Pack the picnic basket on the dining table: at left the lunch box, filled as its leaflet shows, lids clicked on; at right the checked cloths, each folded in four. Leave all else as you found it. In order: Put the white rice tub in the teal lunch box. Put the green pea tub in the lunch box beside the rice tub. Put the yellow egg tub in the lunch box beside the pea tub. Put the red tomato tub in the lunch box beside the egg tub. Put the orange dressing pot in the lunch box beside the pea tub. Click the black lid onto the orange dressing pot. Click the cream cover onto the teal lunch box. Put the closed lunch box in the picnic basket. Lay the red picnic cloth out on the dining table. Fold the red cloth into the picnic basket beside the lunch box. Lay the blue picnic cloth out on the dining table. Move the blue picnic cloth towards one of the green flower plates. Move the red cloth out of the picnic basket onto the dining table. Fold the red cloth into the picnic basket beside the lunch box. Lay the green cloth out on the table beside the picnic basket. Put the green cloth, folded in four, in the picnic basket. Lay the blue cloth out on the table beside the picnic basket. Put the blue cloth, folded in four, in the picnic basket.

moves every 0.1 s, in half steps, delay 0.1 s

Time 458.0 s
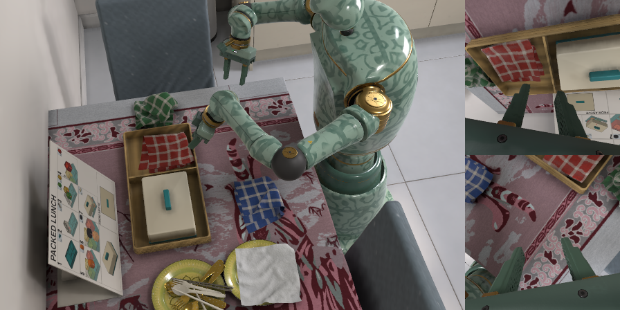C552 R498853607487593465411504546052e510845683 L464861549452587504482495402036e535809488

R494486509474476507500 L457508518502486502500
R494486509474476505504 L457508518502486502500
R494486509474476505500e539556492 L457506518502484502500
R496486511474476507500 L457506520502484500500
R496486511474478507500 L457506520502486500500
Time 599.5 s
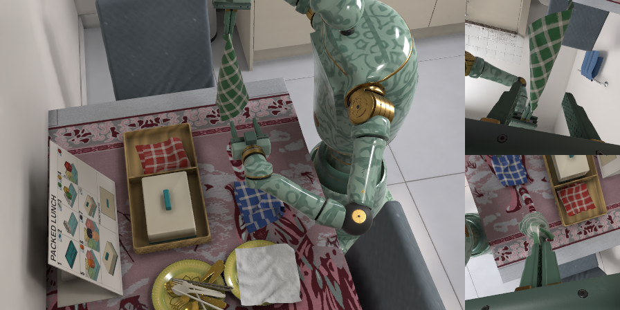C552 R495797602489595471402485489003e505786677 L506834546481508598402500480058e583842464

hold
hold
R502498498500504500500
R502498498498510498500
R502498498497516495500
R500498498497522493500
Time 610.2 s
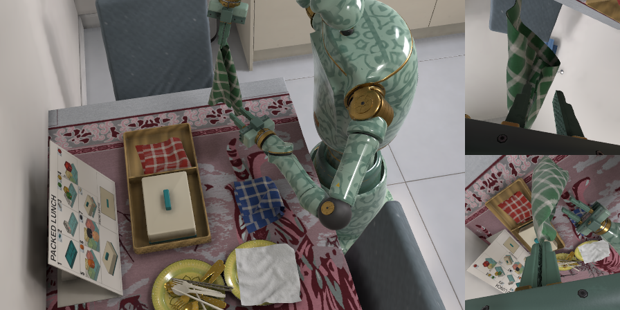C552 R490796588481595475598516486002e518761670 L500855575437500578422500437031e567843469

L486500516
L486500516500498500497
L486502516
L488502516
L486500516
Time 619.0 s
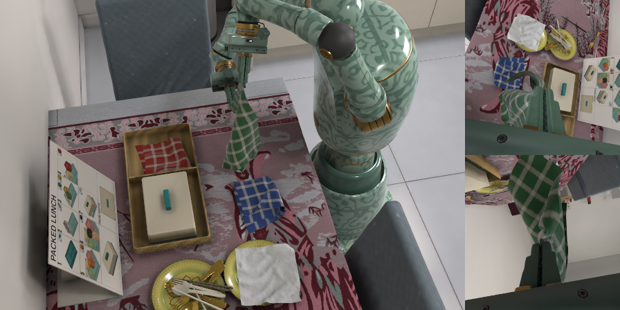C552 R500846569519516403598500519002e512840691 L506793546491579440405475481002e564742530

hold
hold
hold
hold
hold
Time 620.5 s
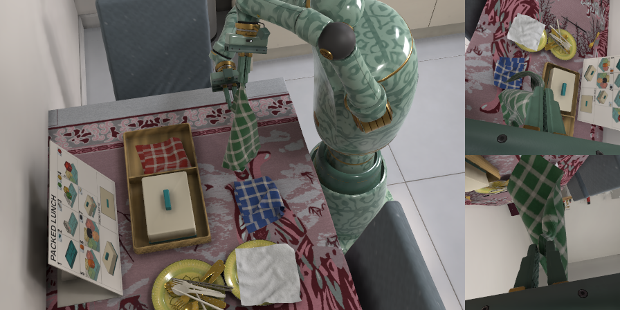C552 R500846569519517403598500520034e512840691 L506793546491579440405475481002e564742530

R499506514496500501503
R497508524492500500500
R495512532492500498503
R493514535492500498500
R493514533490500498500
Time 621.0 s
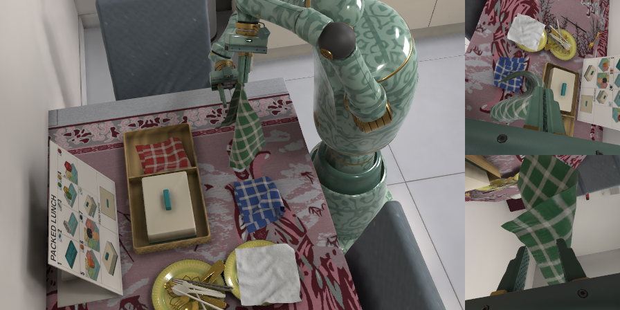C552 R499849575519511402598500519040e518846695 L506793546491579440405475481002e564742530

R496516530490500498500
R497518526492498498500e532540505
R500520520492498498500e535546499
R503522515492500498500e533544497
R504518511494500499500e527534498
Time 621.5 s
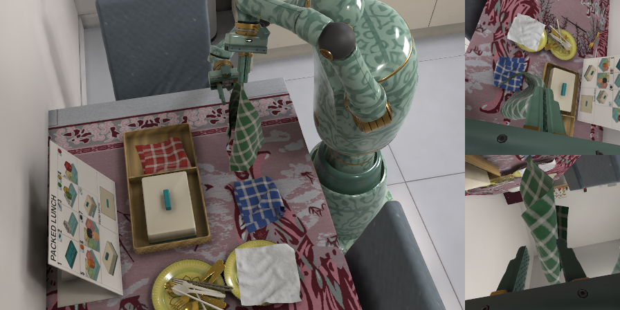C552 R498854582520503402598500520040e527856696 L506793546491579440405475481002e564742530

R503514507496500499500e519524496
R502508502
R502502500
hold
hold
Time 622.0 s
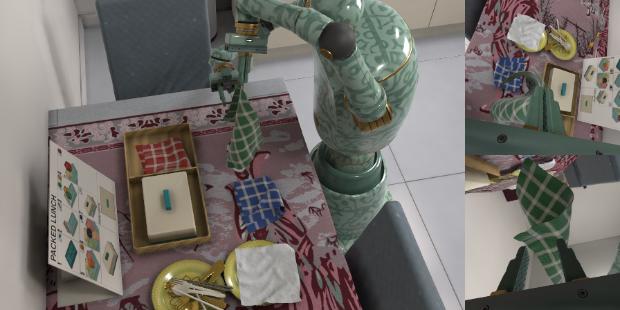C552 R499856583520501402598500520040e529859696 L506793546491579439405475481002e564742530

hold
hold
hold
hold
hold
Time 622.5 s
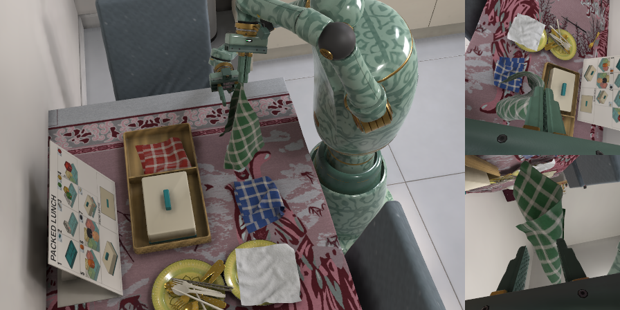C552 R499856583520501402598500520040e529859696 L506793546491579439405475481002e564742530

hold
hold
hold
hold
hold
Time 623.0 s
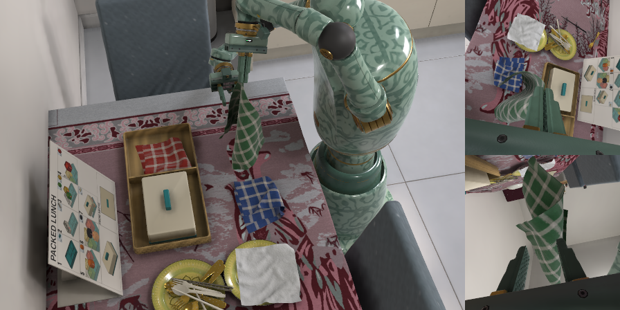C552 R499856583520501402598500520040e529859696 L506793546491579439405475481002e564742530

hold
hold
hold
hold
hold
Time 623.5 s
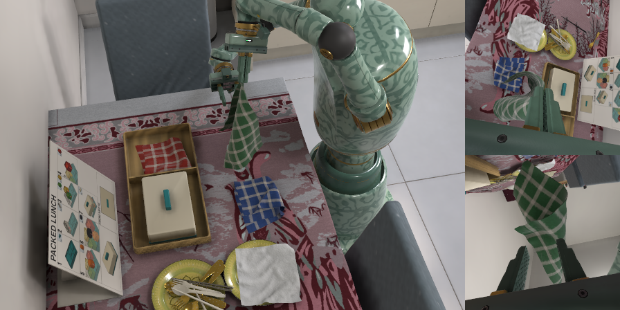C552 R499856583520501402598500520040e529859696 L506793546491579439405475481002e564742530

hold
hold
hold
hold
hold
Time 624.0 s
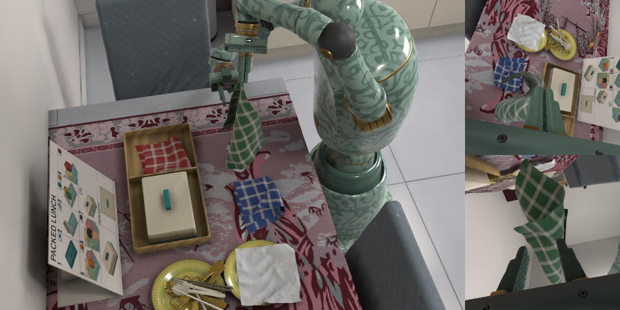C552 R499856583520501402598500520040e529859696 L506793546491579439405475481002e564742530

hold
hold
hold
hold
hold
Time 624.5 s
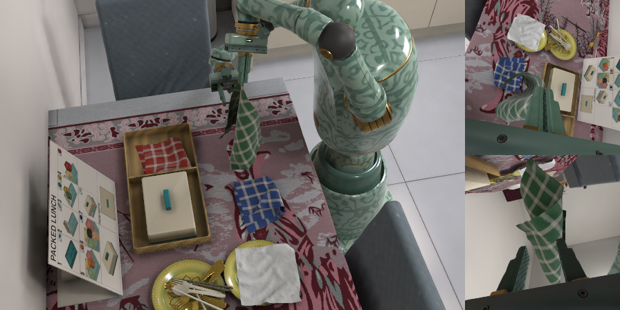C552 R499856583520501402598500520040e529859696 L506793546491579439405475481002e564742530

hold
hold
hold
hold
hold
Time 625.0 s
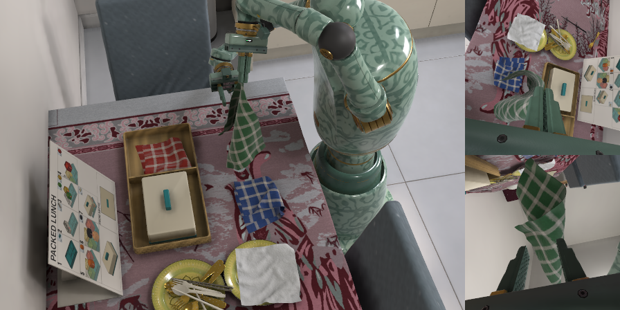C552 R499856583520501402598500520040e529859696 L506793546491579439405475481002e564742530

hold
hold
hold
hold
hold
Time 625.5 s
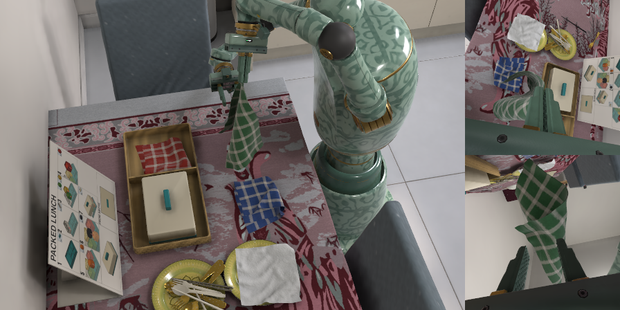C552 R499856583520501402598500520040e529859696 L506793546491579439405475481002e564742530

hold
hold
hold
hold
hold
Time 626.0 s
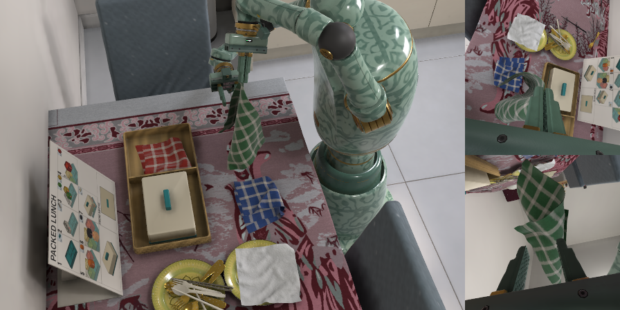C552 R499856583520501402598500520040e529859696 L506793546491579439405475481002e564742530

hold
hold
hold
hold
hold
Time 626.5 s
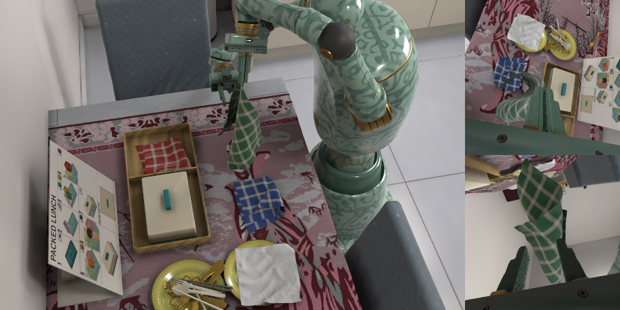C552 R499856583520501402598500520040e529859696 L506793546491579439405475481002e564742530

hold
hold
hold
hold
hold
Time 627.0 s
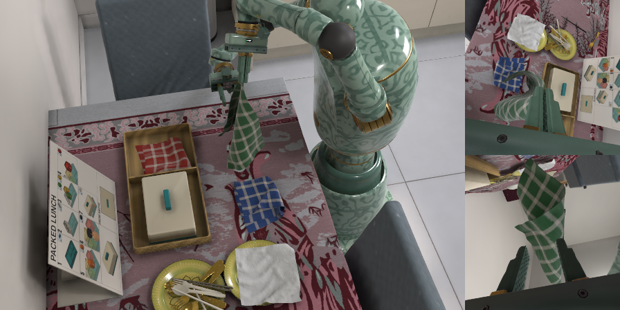C552 R499856583520501402598500520040e529859696 L506793546491579439405475481002e564742530

hold
hold
hold
hold
hold
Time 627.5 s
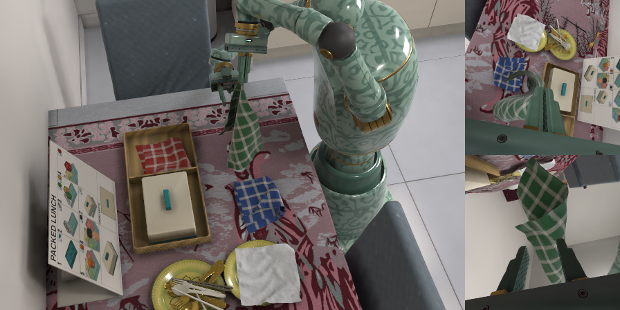C552 R499856583520501402598500520040e529859696 L506793546491579439405475481002e564742530

hold
hold
hold
hold
hold
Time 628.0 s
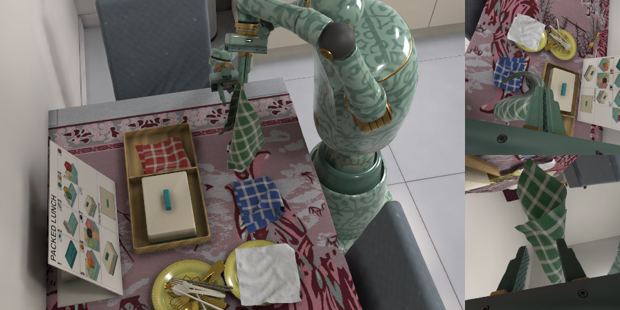C552 R499856583520501402598500520040e529859696 L506793546491579439405475481002e564742530

hold
hold
hold
hold
hold
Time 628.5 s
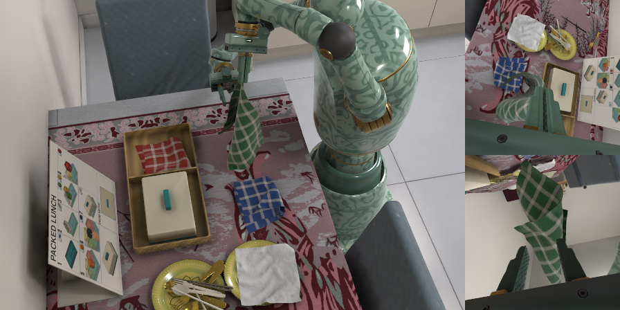C552 R499856583520501402598500520040e529859696 L506793546491579439405475481002e564742530

hold
R500500500500498500500 L500498500500504502500e496504489
R498500500500496500497 L500498500500508502500e495504483
R498498500500494500500 L500500500500512500500e496504479
R498498500500494500500e497508487 L500500500500516500500
R496500499498492500500e496512481 L498498500500520500500e496506471
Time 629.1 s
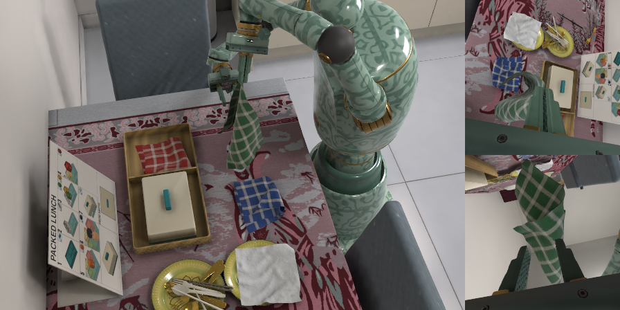C552 R498856583524501403597500524037e528860694 L506793546486579440404474489002e563742526

R494500499498490500500e492510478 L498498500500524500500e494510462
R492500498500488500500 L498500498500528500500e493512458
R495500497500486500500e487506475 L498500500500532500500e493514456
R497500497500488500500 L498498500500532500500e493516456
R499500496500488500500e493510476 L496498499500534500500e493518456
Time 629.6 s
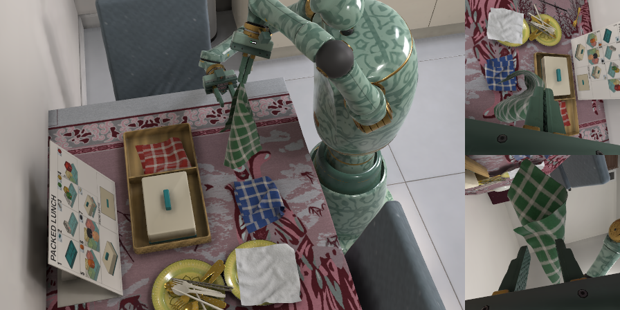C552 R496856582534500406594500534037e525862688 L505793546471579446404474515002e561746515

R501500496500490500500 L496498499500534500500e493520456
R501500494500492500500e496508479 L498500500500532500500e493520458
R504498493500494500500e498510479 L498500500500532500500
R506498491500494500500e498510481 L498498500500534502500
R508500491500494500500 L498498502500534502500
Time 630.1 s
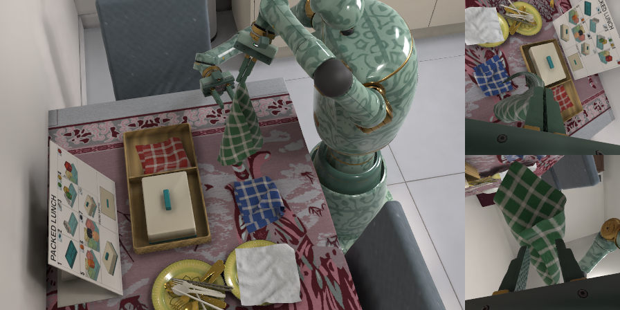C552 R497856581541500409591500541037e524864682 L504793546455579458414474543002e561750504

R506500491500496500500 L498500502500534500500
R506498491500496500500 L498500502500534500500
R508498491500494500500 L498498500500532500500
R508498491 L498498500500532500500
R508500491500496500497 L498500500500534500500
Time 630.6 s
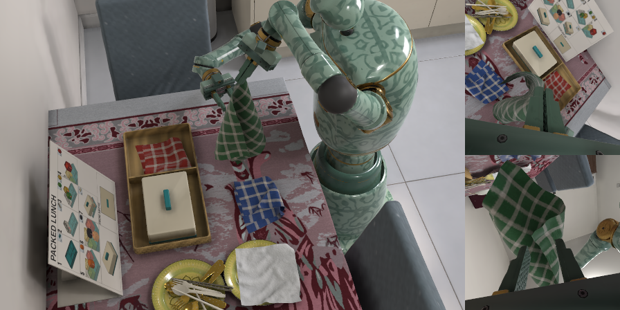C552 R498856578545500411589500545037e523864680 L503793546445579473431474568002e563755494

R508500491500494500497 L498500500500534500500
R506500491500494500500e500506482 L498498500500534500500
R506498491500496500500e502510480 L498498502500532500500
R508498491500496500500e501508484 L498500502500532500500
R508500491500496500500e499504485 L498500500500534500500
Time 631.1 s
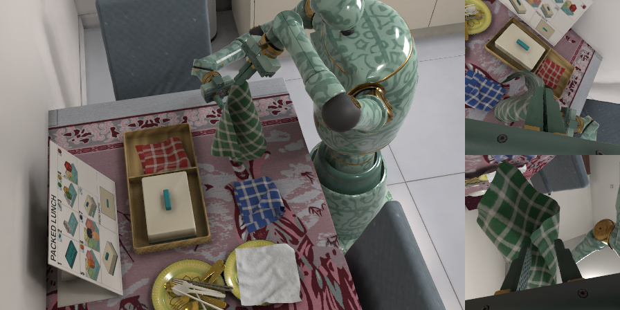C552 R500856576549500413587500549034e522866676 L502793546439579491455475586002e565761485

R506500491500496500500 L498498500500534502500
R506498491500496500500 L498498500500532500500
R506498491500494500500 L498498500500532500500
R506500493 L498500500500530500500
R506500493500496502500 L498500500500526500500
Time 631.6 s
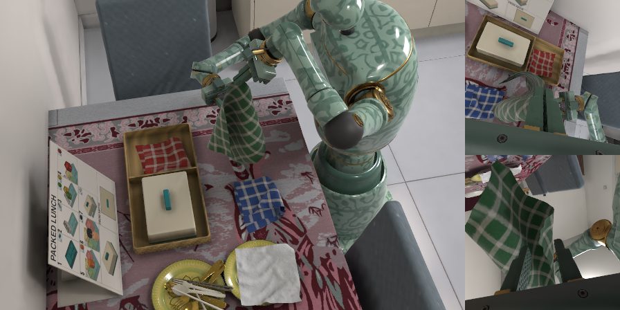C552 R501856573553500415585500553034e521866673 L501793546440579510483475595002e567768478

R507498495 L500498502500522500500
R505498495500498500500 L500498502500518500500
L500500500500514500500
R502498498500498500500 L500500500500510500500
L502498500
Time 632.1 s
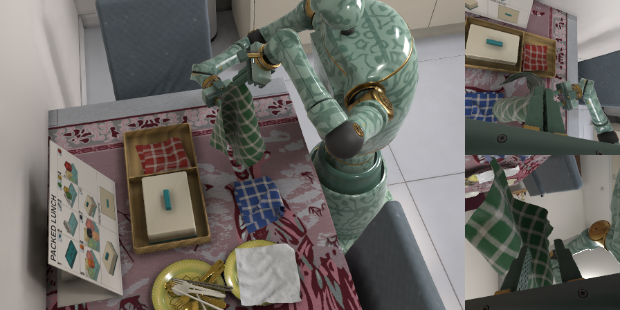C552 R502856572554500416584500554034e521866671 L501793546442579519497475597002e567772475

hold
R502500500
hold
hold
hold
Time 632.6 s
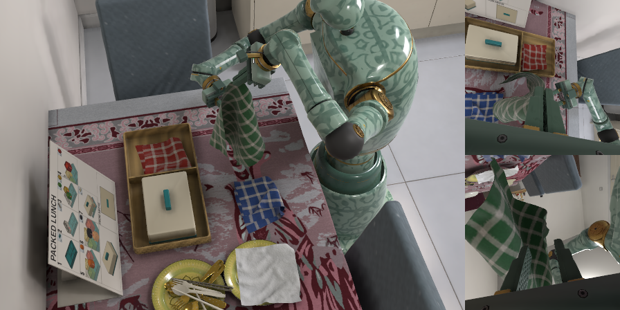C552 R502856572555500416584500555034e521866671 L501793546442579519498475597002e567772475

hold
hold
hold
hold
hold
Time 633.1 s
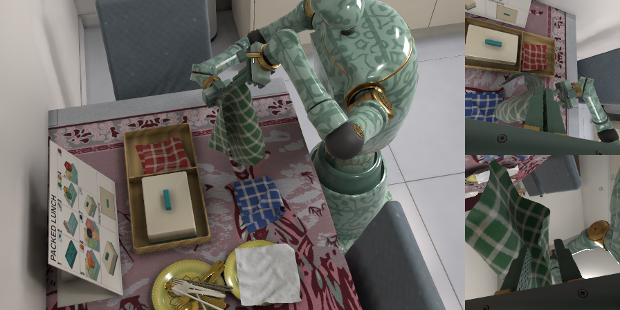C552 R502856572555500416584500555034e521866671 L501793546442579519498475597002e567772475

hold
hold
hold
hold
hold
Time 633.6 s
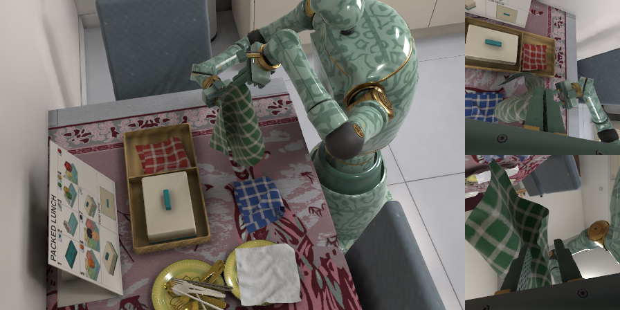C552 R502856572555500416584500555034e521866671 L501793546442579519498475597002e567772475

hold
hold
hold
hold
hold
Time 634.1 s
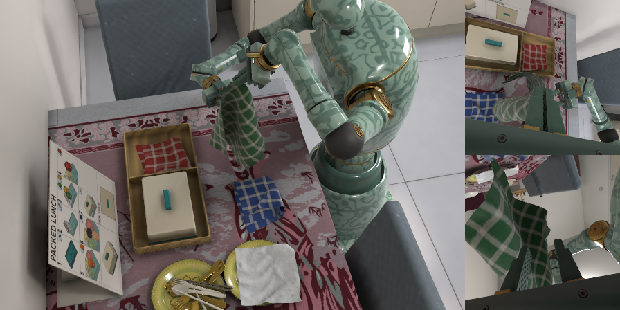C552 R502856572555500416584500555034e521866671 L501793546442579519498475597002e567772475

hold
hold
hold
hold
hold
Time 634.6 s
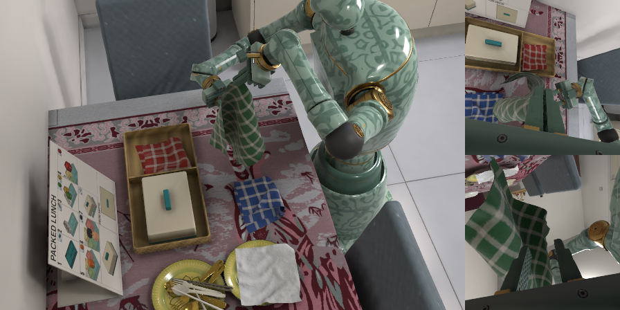C552 R502856572555500416584500555034e521866671 L501793546442579519498475597002e567772475

hold
hold
hold
hold
hold
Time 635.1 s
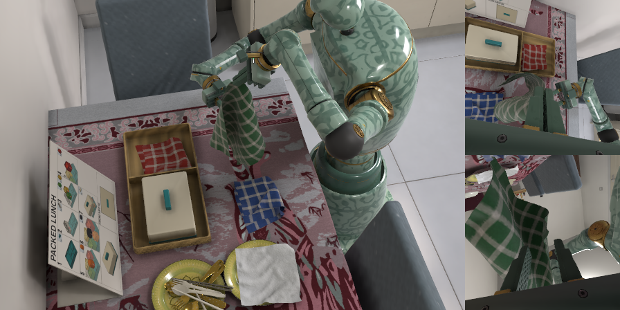C552 R502856572555500416584500555034e521866671 L501793546442579519498475597002e567772475

hold
hold
hold
hold
hold
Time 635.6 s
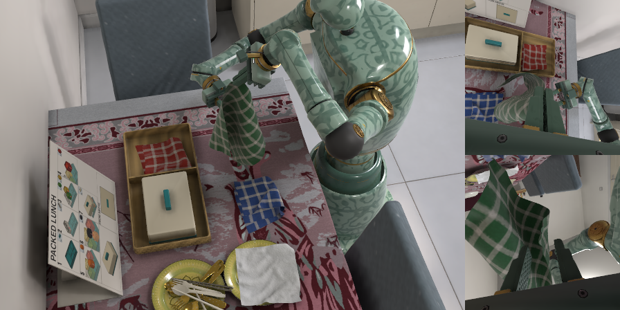C552 R502856572555500416584500555034e521866671 L501793546442579519498475597002e567772475

hold
hold
hold
hold
hold
